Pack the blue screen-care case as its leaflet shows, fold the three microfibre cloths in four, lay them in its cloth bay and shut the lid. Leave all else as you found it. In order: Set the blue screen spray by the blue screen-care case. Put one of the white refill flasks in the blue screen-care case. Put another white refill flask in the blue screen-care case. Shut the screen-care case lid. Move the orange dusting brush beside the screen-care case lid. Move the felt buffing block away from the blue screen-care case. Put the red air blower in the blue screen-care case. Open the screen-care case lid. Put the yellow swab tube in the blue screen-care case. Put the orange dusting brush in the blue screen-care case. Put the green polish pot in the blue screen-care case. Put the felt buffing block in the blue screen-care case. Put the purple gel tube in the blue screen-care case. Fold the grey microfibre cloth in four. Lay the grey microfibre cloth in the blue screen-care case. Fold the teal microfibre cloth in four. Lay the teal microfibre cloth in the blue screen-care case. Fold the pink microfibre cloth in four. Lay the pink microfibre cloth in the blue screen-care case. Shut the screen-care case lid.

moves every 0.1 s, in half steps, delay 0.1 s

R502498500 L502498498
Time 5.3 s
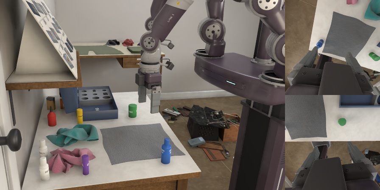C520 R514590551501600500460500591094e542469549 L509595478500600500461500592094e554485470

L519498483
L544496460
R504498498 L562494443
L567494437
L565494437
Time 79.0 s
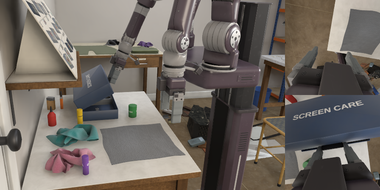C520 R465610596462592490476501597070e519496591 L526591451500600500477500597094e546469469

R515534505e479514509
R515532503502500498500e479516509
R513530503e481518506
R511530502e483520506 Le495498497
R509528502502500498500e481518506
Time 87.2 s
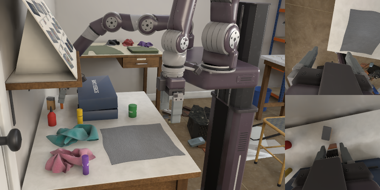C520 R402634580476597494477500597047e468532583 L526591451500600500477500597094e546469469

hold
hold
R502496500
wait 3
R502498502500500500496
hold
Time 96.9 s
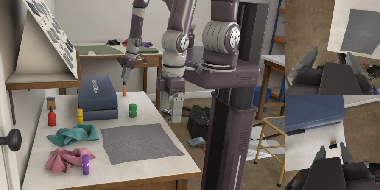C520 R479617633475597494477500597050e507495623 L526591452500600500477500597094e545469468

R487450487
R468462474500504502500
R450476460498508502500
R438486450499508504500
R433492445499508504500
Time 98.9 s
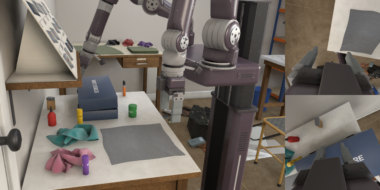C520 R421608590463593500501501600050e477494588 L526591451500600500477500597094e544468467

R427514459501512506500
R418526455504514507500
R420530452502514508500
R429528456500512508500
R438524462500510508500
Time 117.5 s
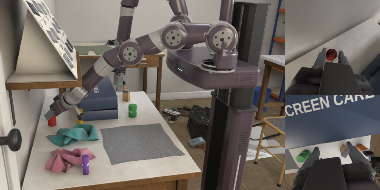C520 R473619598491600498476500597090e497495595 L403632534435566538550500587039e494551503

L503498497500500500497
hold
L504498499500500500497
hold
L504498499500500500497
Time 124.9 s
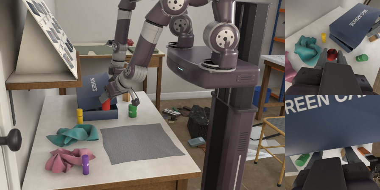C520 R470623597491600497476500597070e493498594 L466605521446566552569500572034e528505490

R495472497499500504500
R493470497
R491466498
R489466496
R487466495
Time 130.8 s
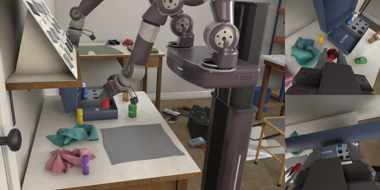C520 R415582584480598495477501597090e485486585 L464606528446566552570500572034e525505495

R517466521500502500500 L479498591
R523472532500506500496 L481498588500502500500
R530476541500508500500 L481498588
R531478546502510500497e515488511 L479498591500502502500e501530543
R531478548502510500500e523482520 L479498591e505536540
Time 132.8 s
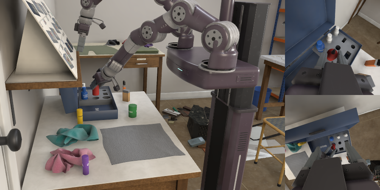C520 R425571599480598497486500599080e495476591 L442619600449567554572500569034e514537535

hold
hold
hold
hold
L502498498
hold
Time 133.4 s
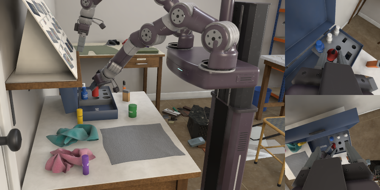C520 R425571599480598497486500599080e495476591 L442621600448566554572500569034e514538535

L502498498
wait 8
L506500499
L508504498
L506508499
L504510499
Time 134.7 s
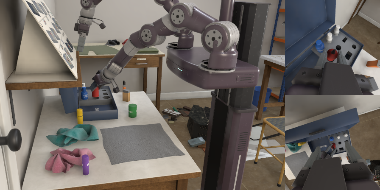C520 R425571599480598497486500599080e495476591 L442622600448566554572500569034e514540535

L504508499
L502506500
L502506498
L503506497
L503504497
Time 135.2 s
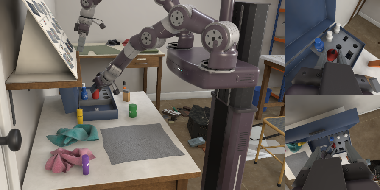C520 R425571599480598497486500599080e495476591 L442624600448566554572500569034e514542535

L504504499
hold
hold
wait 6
L503506497
L503512497
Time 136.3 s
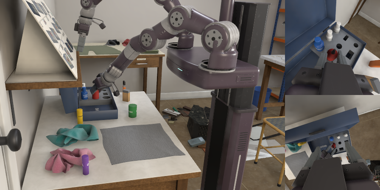C520 R425571599480598497486500599080e495476591 L442625600448566554572500569034e514543535

L502516498
L502516500
L503516497
L503514497
L502506500
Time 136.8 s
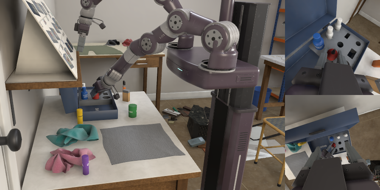C520 R425571599480598497486500599080e495476591 L442630600449567554572500569034e514548535

L504502499
hold
hold
L503498497500502500508
hold
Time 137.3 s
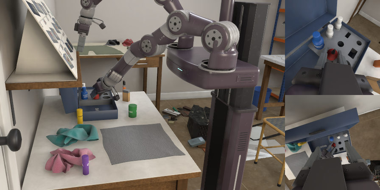C520 R425571599480598497486500599080e495476591 L442631600448566554573500569039e514549535

hold
hold
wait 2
L512482489
L520468479
Re498502502 L525460474e519456484
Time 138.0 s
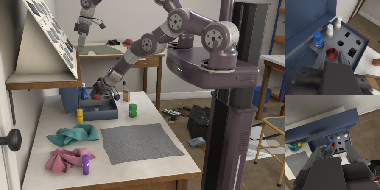C520 R425571599480598497486500599080e495476591 L443629599449566555573500568042e515548534

Re500502500 L526460472e519454484
Re500502500 L526462472e518456482
Re498504500 L526466468500498500503e518458480
Re498504498 L528466453497496497500e523454472
Re498504500 L535466437494494493503e525444466
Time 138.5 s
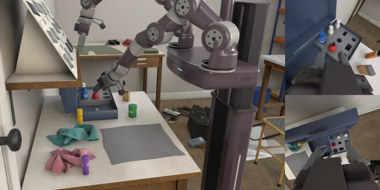C520 R425571599480598497486500599080e495476591 L450620591448566554572500569045e520537529

L539468426492494492500
L539472418492494492503
L539474416492492490500
L539474416492492490503
L537474416492492490500
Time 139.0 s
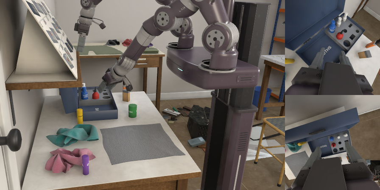C520 R425571599480598497486500599080e495476591 L459612571451573546568499573054e527521519

L539476416492492490504
L539476416490492490500
L540474413490492490503
Re500502500 L540476413492490490500e510438471
L542480415493488487500
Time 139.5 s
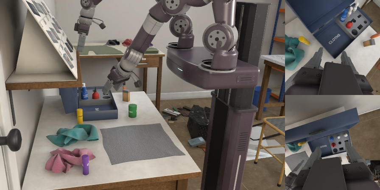C520 R425571599480598497486500599080e495476592 L468606549454581537563500578061e533506510

L542484415493484485500
L544486414492480483505
L546486414492478483500
L549488415492476483503
L548488413492476483500
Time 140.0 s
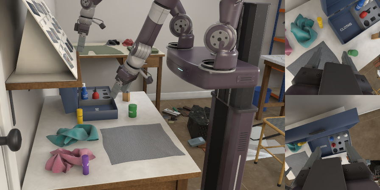C520 R425571599480598497486500599080e495477592 L479602527460588525549497587069e536492502

L548488413494478483503
L548490413494478483500
L548490413492476483500
L550488413492476483500
L551488415492478483505
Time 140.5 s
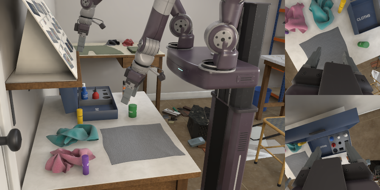C520 R425571599480598497486500599080e495477592 L491599505470594513530496595072e537482495

L551488415492478481500
L549488415492476483503
L549488415492476483500
L553488416494478483503
L556490420497480486500
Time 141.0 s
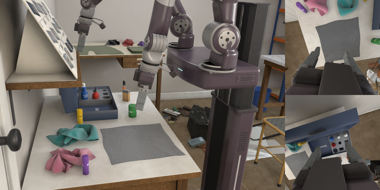C520 R425571599480598497486500599080e495477592 L504596483482598503510499600083e534473486

L558490421498482490500
L561490423498482490500
L562492427498484490505
L550494440498486492500
Re494494501 L541494452499490494500e505496478
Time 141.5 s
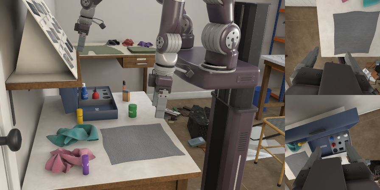C520 R425570599480598497486500599080e495477592 L518593464491600500495499600088e535468472

L536494459499490494500
R502498502 L532494460499490496503
L529496465501492496500
L526496470499494496500e514498479
L524496470499494496500e517500486
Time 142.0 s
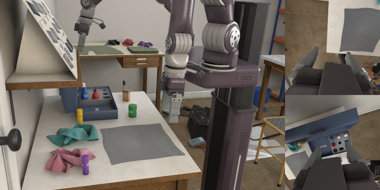C520 R425570599480598497486500599080e494476592 L526592454495600501487499599091e538466462

L526496472499494496500e519500485
L531494466499492496503e520498481
L544494451499488494500e529500475
L549494444501488494500e531502473
L535498464501492496500e519502484
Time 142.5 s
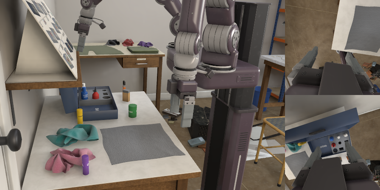C520 R425570599480598497486500599080e495476592 L534591443498600500479500598094e545466458

hold
L502498502498500498500
L500498502
hold
hold
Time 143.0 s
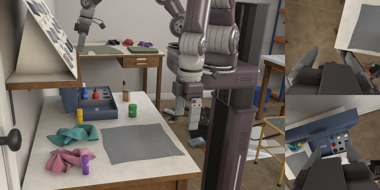C520 R425570599480598497486500599080e495476592 L537590440500600500477500597094e548466456

hold
hold
L502500502
L501500504
hold
hold
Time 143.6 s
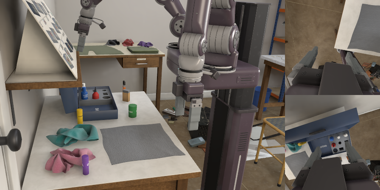C520 R425570599480598497486500599080e495476592 L537591440500600500477500597094e547466456

hold
R522518481499500504495
R544538459500500508500e515482482
R554546449500500510494e516482478 Le500500500
R554544447498500511500e513488477
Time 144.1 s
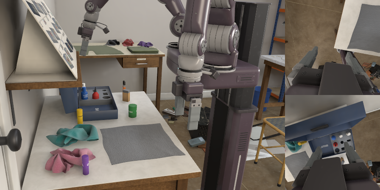C520 R431576594476597497486500599069e497475590 L537591441500600500477500597094e547466456

R552546447496500511495e511496477
R550546450498500511500
R546544447498500509495
R540542442498500509500
R533538437498500509500
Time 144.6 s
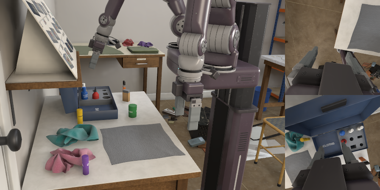C520 R443588579467594495487500599059e499474583 L537591441500600500477500597094e547466456

R528536430499500506496
R520534424499500504500
R515532421497498505500
R513532419497498505500
R513530419497500505496
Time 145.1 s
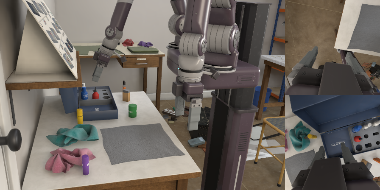C520 R449598560462592495486499599055e501482572 L537591440500600500477500597094e547466456

R513532419497500505500
R513532419497500505500
R508534425497500505500
R499536433497498505500e498542455 Le500498500
R486538448
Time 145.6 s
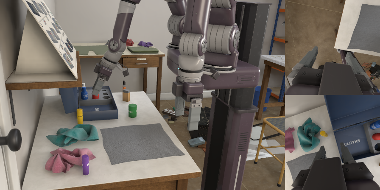C520 R452608540458591495487499599051e500490558 L537591440500600500477500597094e547466456

R475540461498500502497 L502498502
R466542469
R466542475
R478526484
hold
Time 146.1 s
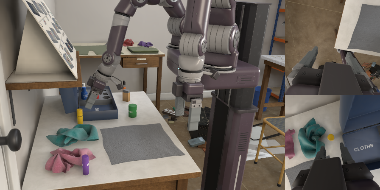C520 R445619531457590495487499599048e494502549 L537591440500600500477500597094e547466456

hold
hold
hold
hold
hold
